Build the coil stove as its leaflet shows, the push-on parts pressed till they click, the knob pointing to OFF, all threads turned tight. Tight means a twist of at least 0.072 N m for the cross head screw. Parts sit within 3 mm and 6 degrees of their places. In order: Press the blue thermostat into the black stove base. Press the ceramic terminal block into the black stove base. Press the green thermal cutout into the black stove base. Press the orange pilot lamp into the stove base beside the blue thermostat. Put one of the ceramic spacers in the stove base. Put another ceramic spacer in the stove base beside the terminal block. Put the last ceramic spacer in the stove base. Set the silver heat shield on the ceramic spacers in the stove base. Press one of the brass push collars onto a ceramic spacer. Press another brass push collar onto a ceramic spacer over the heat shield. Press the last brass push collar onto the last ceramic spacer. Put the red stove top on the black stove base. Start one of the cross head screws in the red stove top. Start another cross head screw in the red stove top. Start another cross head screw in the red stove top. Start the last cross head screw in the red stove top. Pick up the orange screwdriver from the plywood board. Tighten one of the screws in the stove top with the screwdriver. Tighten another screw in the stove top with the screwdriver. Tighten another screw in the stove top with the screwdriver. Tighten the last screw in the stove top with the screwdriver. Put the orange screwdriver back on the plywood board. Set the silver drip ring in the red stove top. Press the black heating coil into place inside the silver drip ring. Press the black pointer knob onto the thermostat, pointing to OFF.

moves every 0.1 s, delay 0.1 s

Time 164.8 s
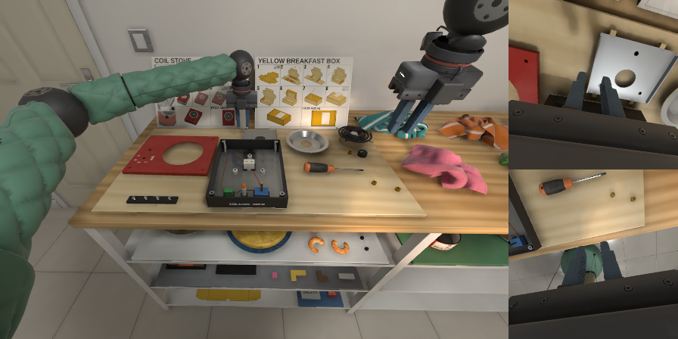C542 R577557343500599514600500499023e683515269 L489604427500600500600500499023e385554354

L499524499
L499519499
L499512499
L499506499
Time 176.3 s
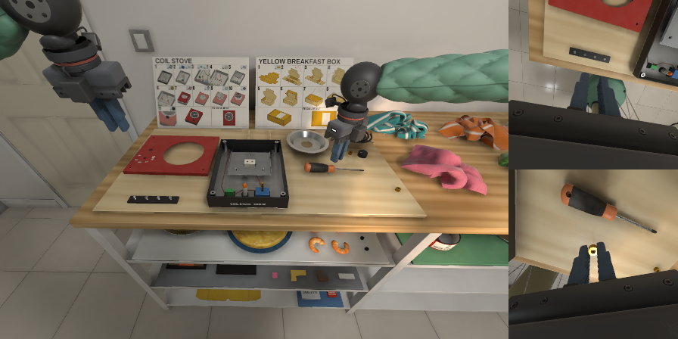C542 R554595367500600500577500564013e661515311 L427557345500599514600500498015e318540287

R436499506500473500500e450494550
R435499506500473500500e448495548
R438499506500473501500e447499544
R443499505500474501500e452502538
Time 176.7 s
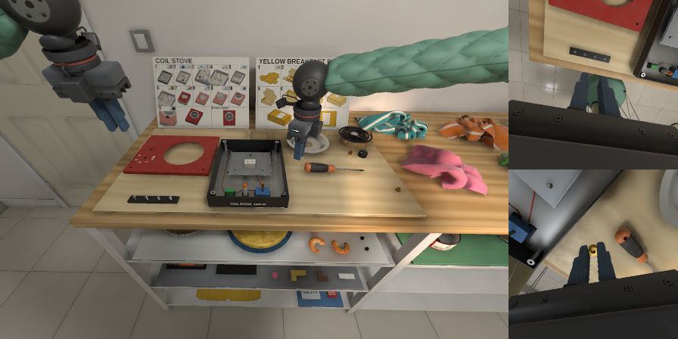C542 R527595370501600500546500589013e640512329 L427557345500599514600500498015e319540287

R451500504500476501500e455505533
R468504502501485501500e469506522
R483506501501493501500
R494505500
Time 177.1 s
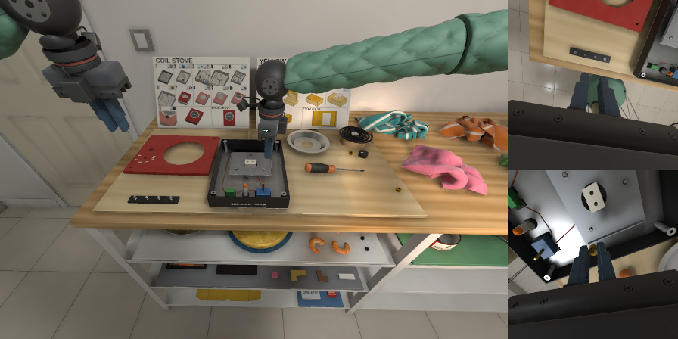C542 R510597372500600500519500598013e628513338 L428557345500599514600500498015e319540287

hold
R501499499
hold
hold
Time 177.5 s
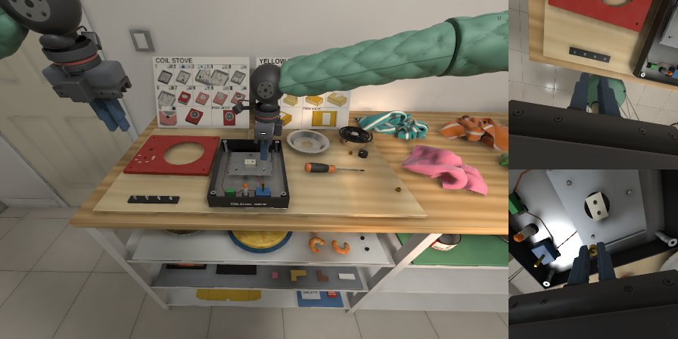C542 R508598372500600500518500598013e627513339 L428557345500599514600500498015e319540287

hold
R502499499
R503499499
hold
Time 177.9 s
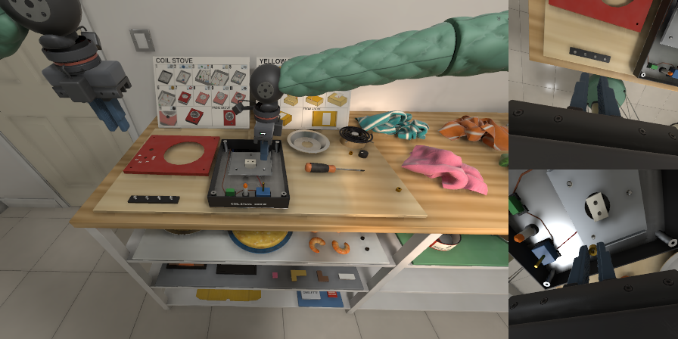C542 R508598372500600500518500598013e627513339 L428557345500599514600500498015e319540287

hold
hold
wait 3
R501506499
R500515499
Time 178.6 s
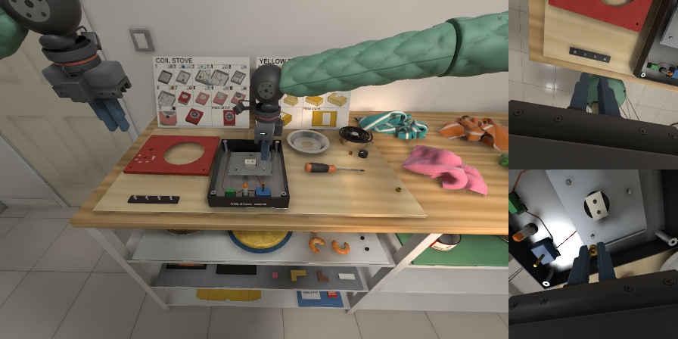C542 R509598372500600500518500598013e627513339 L428557345500599514600500498015e319540287

R500521498
R501520498
R501516499e495509506
R501511499
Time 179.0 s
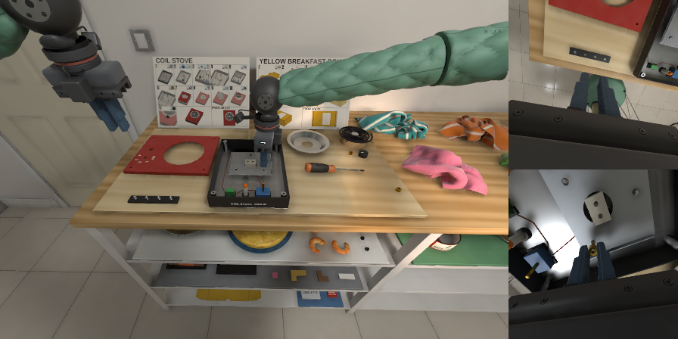C542 R509606372500600500518500598013e627518341 L428557345500599514600500498015e319540287

R501505499
hold
R501499499
hold
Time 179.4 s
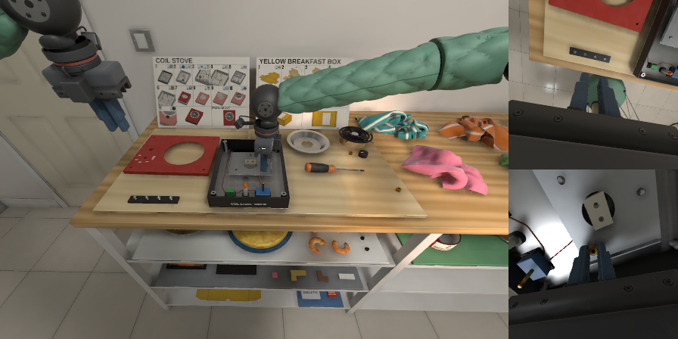C542 R508609372500600500518500598013e626518341 L428557345500599514600500498015e319540287

hold
R501501499
R501504499
R501506499
R501508499
R501510499
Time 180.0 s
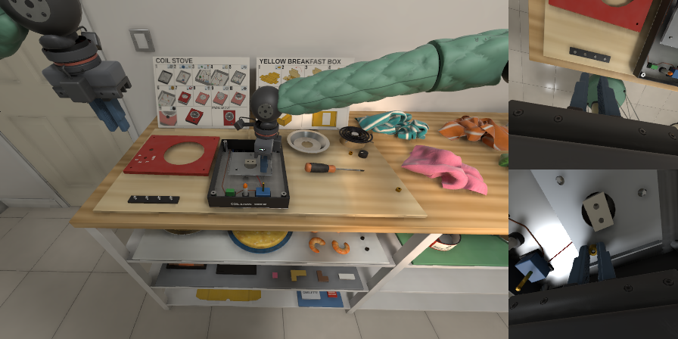C542 R508610372500600500518500598013e626519342 L428557345500599514600500498015e319540288

R502513499
hold
hold
hold
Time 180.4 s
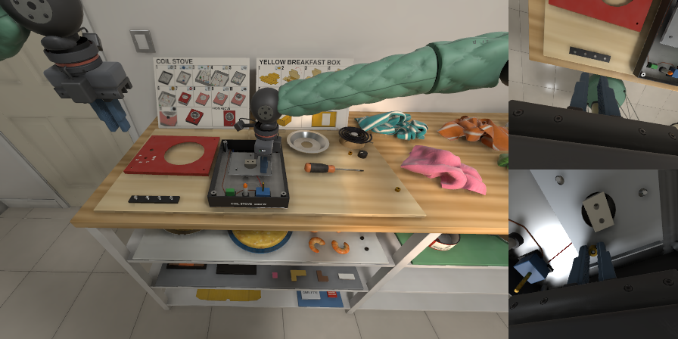C542 R508611373499600500518500598013e626520343 L428558346500599514600500499015e319540288

hold
R501507499
R501504499
R501500499
R502498499
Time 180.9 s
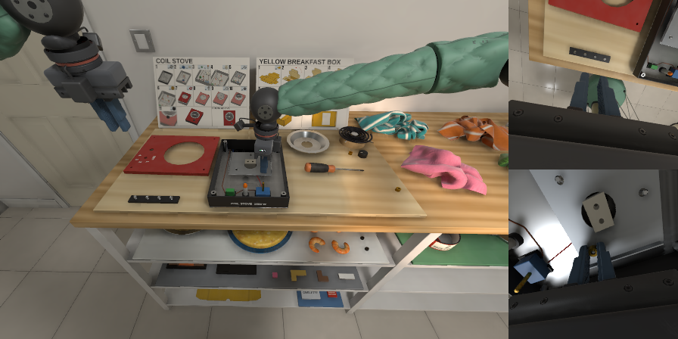C542 R508611372500600500518500598013e626520342 L428557345500599514600500498015e319540288

R502497499
hold
hold
hold
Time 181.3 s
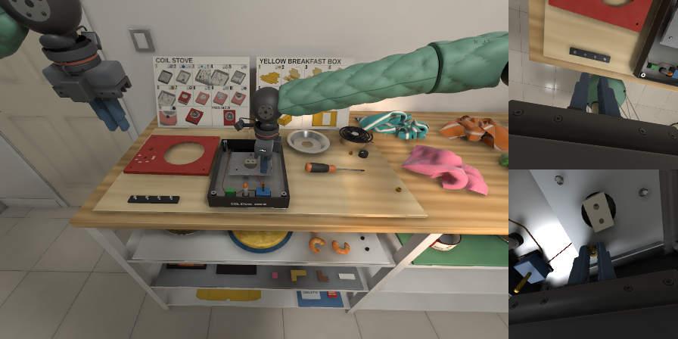C542 R509611372499600500518500598013e627520342 L428557345500599514600500498015e319540287

hold
R501497499500501499510
R501497499500501499509
R501497499500500500500
hold
